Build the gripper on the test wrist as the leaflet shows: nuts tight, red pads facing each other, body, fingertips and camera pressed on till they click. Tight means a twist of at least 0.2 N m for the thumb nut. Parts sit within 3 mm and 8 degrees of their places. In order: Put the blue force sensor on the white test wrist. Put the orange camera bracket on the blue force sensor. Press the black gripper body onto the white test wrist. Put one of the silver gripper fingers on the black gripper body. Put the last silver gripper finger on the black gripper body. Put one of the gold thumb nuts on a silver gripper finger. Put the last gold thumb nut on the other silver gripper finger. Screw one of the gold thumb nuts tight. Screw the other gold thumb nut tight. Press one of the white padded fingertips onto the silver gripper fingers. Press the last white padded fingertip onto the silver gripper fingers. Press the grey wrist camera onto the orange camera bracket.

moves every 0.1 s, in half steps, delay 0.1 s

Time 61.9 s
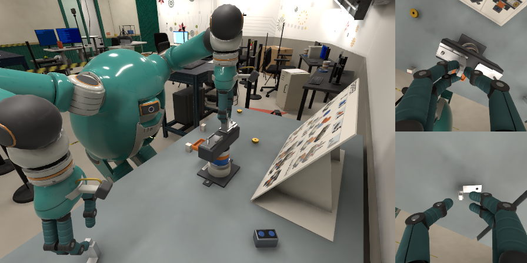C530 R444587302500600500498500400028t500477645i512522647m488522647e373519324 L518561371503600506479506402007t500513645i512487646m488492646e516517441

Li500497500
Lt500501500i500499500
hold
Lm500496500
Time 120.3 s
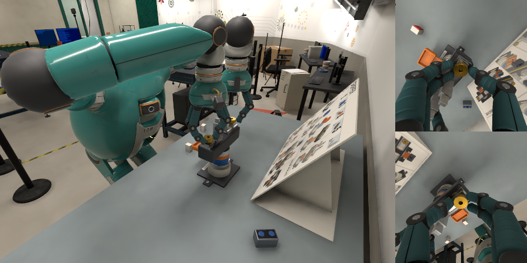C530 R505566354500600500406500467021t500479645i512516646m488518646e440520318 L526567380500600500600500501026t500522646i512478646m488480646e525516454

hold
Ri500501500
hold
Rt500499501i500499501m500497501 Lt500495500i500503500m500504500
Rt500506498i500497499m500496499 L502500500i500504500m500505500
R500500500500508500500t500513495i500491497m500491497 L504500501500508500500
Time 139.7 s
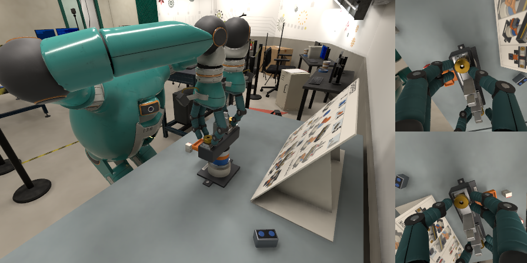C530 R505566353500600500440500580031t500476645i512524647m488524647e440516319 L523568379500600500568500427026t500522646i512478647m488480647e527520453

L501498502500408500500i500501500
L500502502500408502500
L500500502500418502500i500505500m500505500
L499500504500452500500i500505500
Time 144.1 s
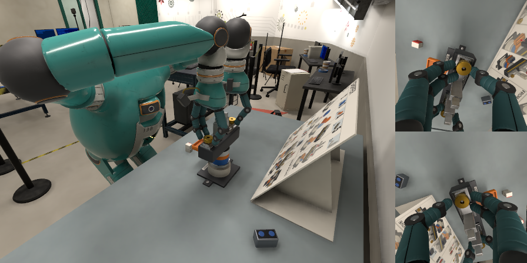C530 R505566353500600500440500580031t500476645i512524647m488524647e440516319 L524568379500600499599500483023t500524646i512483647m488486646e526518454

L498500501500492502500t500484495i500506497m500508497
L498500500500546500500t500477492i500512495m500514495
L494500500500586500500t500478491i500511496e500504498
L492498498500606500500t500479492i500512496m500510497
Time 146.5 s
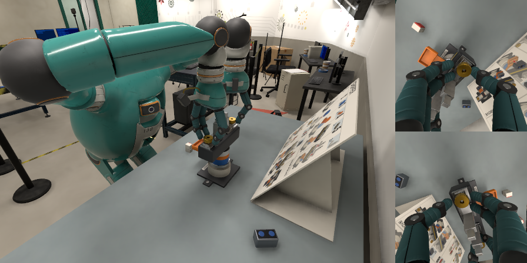C530 R505566354500600500440500580031t500476645i512524647m488524647e440517319 L525567380499600500600501499026t500524646i512479646m488483645e526518454

L507498504502520500500
hold
hold
L498500500499502498500t500500501i500504500m500503501
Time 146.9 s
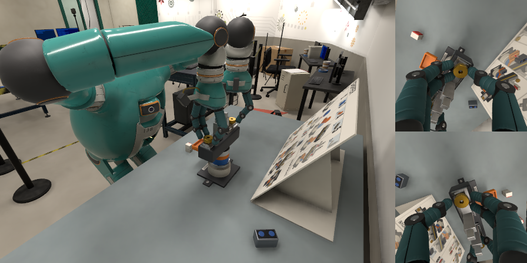C530 R505566354500600500440500580031t500476645i512524647m488524647e440517319 L526567380499600501599501488022t500519645i512479646m488482646e527519454

L498498500t500502501
Lm500503501e498492501
L500500498500504500500i500504500m500499500
L502500499500518500500t500488496i500507498m500508497
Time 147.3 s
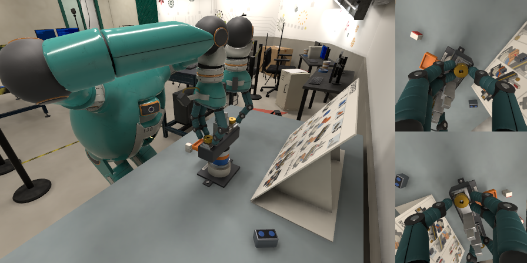C530 R505566354500600500440500580031t500476645i512524647m488524647e440517319 L526567380500600500599500486021t500521646i512483646m488484647e526518454

L502502500500532500500t500480492i500512495m500514494
L502500500500538500500t500482493i500512495
L500500500500540500500t500482492i500514494m500514494
L500500500500542500500t500480490i500517493m500516493
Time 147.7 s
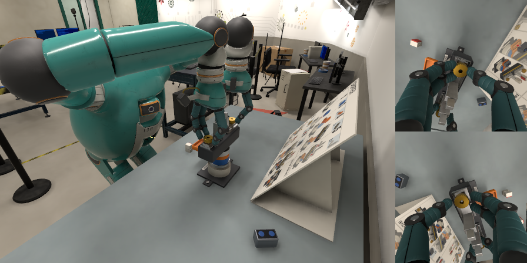C530 R505566354500600500440500580031t500476645i512524647m488524647e440517319 L526567380500600500593500464016t500517645i512484646m488486646e527519454

L500500500500540500500t500477489i500519492m500518493
L502500500500530498500t500475487i500522490m500518492
L503498503500520498500t500473485i500525488m500518491
L503498503500516500500t500472485
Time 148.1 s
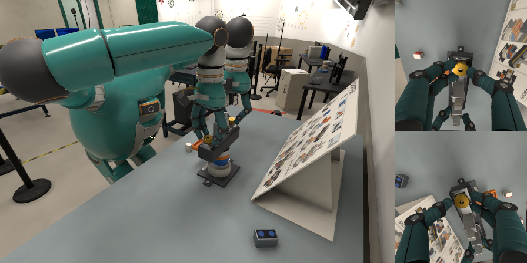C530 R505566354500600500440500580031t500476645i512524647m488524647e440517319 L525567380500600500581500441014t500517644i512483646m488489645e527520453

L504498501500514500500t500473486m500516492
L503498503500512500500t500474486
L503498503500514500500
L503498503500526500500
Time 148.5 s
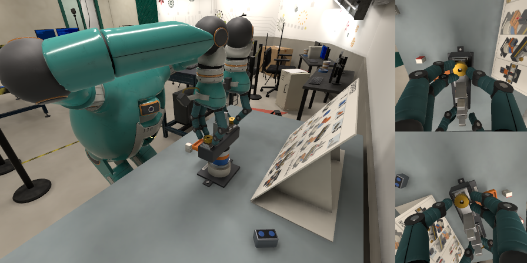C530 R505566354500600500440500580031t500476645i512524647m488524647e440517319 L525567380500600500574500433013t500516644i512483646m488490645e527520453

L503498503500534498500t500475487i500525489m500515493
L503498503500530498500
L505498503500520500500i500526488m500512494
L507498504498514500500t500477488m500509496
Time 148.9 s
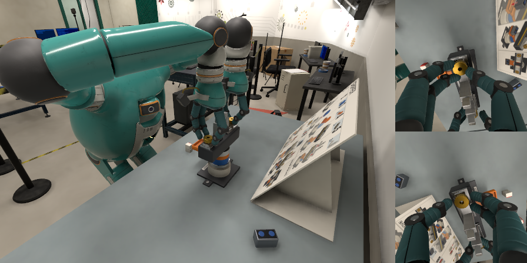C530 R505566353500600500440500580031t500476645i512524647m488524647e440517319 L525567379500600500557500418011t500515644i512482646m488494644e527521453

L507498504498512500500m500507497
L509498504500512500500t500479489i500526488m500506497
L510498502500514498500
L508498502500524498500t500480490i500525488m500505497
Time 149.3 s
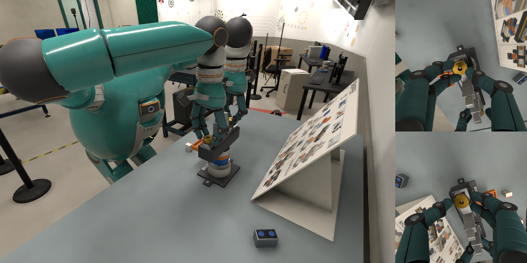C530 R505566353500600500440500580031t500476645i512524647m488524647e440517319 L525567379499600500550500413011t500515644i512481646m488494644e527521453

L507498504500534498500i500526488
L510498502500530500500t500478490i500529487m500506498
L510498502500520500500t500478489i500530486
L510498502498514500500
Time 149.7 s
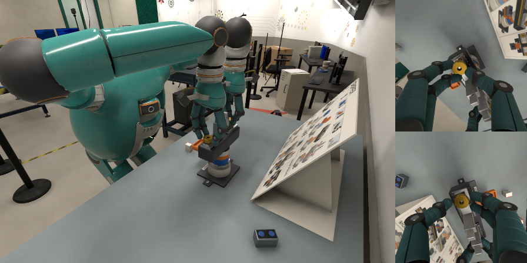C530 R505566354500600500440500580031t500476645i512524647m488524647e440517319 L524567379499600500531500405010t500514643i512480647m488495643e527522452

L510500502499514498500
L512500503500514498500t500480490i500527488m500502499
L510498502500512500500t500482491i500526489m500500499
L510498502500506500500t500483492m500499500
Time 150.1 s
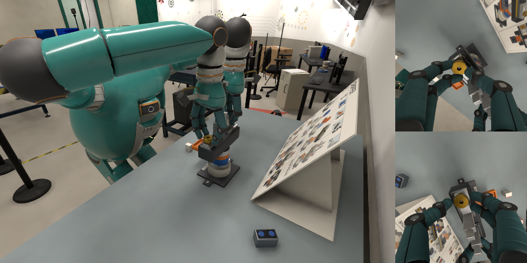C530 R505566354500600500440500580031t500476645i512524647m488524647e440517319 L524567379500600500520500402009t500514643i512480647m488496643e527522452

Lt500484493i500525490m500498501
Li500528488
Lt500485493m500498501
L512500503t500488495i500520492
L517500504499500498500t500496498i500507498m500499500
L523498508499492498500t500501500i500499500
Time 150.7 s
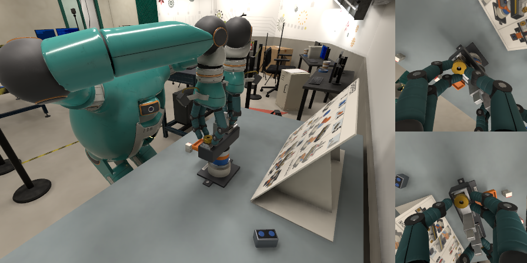C530 R505566354500600500440500580031t500476645i512524647m488524647e440517319 L524567379500600500518500402010t500514644i512479647m488496644e527522453

L522500510500452498500t500502500i500499500m500498500
L522500510500408500500t500503500i500498500m500496500
L522500510500388500500i500497500m500496500
L520500511500384498500t500501500i500499500
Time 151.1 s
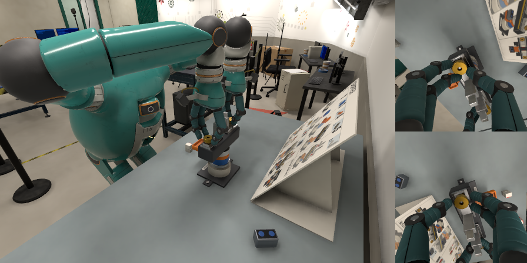C530 R505566353500600500440500580031t500476645i512524647m488524647e440517319 L525567379500600499558500418017t500518644i512477647m488491644e527521453

L516500510500384498500i500502500m500501499
L512502509500392500500t500500499m500504498
L510502509500432500500m500507497e500488508
L509502504500472500500m500510497e499490504
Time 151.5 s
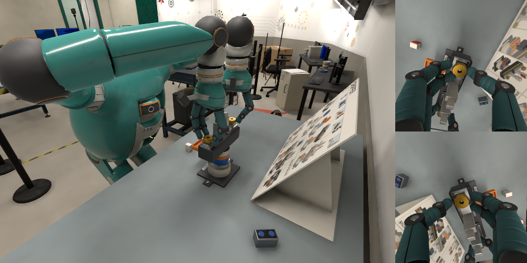C530 R505566354500600500440500580031t500476645i512524647m488524647e440517319 L526567381500600499599500484022t500519644i512478647m488482646e527518455

Lm500513496
Lm500515495
Lt500500502i500505500m500503499
L506504501i500506500m500499500
